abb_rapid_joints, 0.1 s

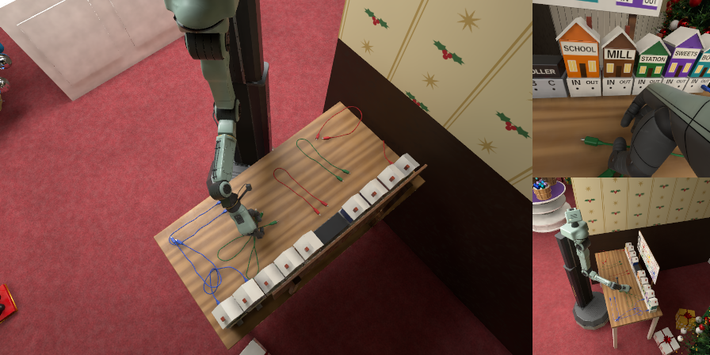R joints -7 -8 95 39 -59 -18, 460 208 49, -19 45 -87, 92 40 0, 11, tips 22 35 129, 23 77 131, 8 52 89, -13 48 80. Torso joints 788. Base. Camera 805 356 1485, -37 -11 -92, -19 98 -4
MoveAbsJ [-7.4,-7.9,94.9,39.0,-59.3,-18.1], vmax, fine, tool0;
g_MoveTo 10.5;
Set_thumb [21.8,35.2,128.6];
Set_index [23.5,77.2,130.7];
Set_middle [8.2,52.3,89.3];
Set_ring [-13.4,48.2,80.1];
Set_torso [788.3];
Set_base [0.0,0.0,0.0];

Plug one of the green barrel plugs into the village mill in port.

MoveAbsJ [-8.4,-8.1,95.0,38.1,-58.6,-17.1], vmax, fine, tool0;
g_MoveTo 10.8;
Set_thumb [21.8,35.1,128.6];
Set_index [23.4,77.6,130.7];
Set_middle [8.2,51.9,88.7];
Set_ring [-13.4,48.2,80.2];
Set_base [0.1,0.0,0.0];
